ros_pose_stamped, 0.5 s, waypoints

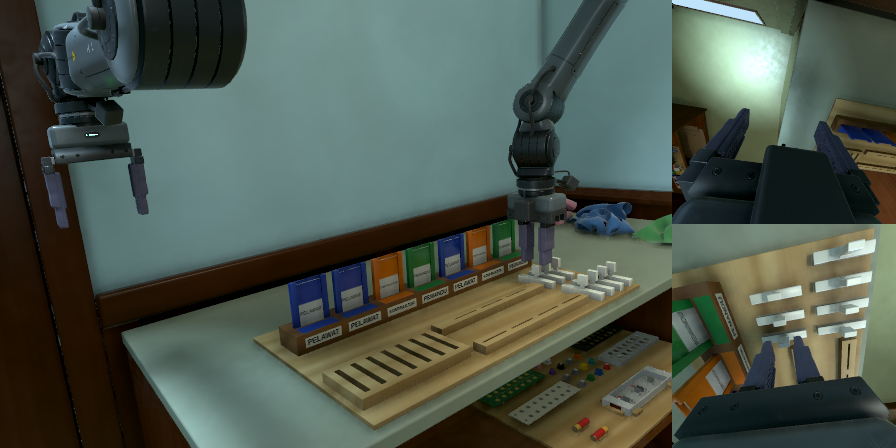R 314 -434 67, 0 0 -100, -100 0 0, 28. L 526 277 259, 0 0 -100, 0 -100 0, 94. Base. Camera -225 380 349, 82 -54 -20, -56 -82 -9
right_pose: {position: {x: 0.3142, y: -0.4339, z: 0.0667}, orientation: {x: -0.707, y: 0.707, z: -0.002, w: 0.000}}
right_gripper: {position: 0.0283}
left_pose: {position: {x: 0.5257, y: 0.2765, z: 0.2593}, orientation: {x: 1.000, y: 0.000, z: 0.000, w: 0.000}}
left_gripper: {position: 0.0940}
base: {forward: 0.0000, left: 0.0000, turn_left: 0.000}

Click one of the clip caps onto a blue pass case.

right_pose: {position: {x: 0.3142, y: -0.4336, z: 0.0392}, orientation: {x: -0.707, y: 0.707, z: -0.001, w: 0.000}}
left_pose: {position: {x: 0.5257, y: 0.2766, z: 0.2594}, orientation: {x: 1.000, y: 0.000, z: 0.000, w: 0.000}}
base: {forward: 0.0000, left: 0.0001, turn_left: 0.000}
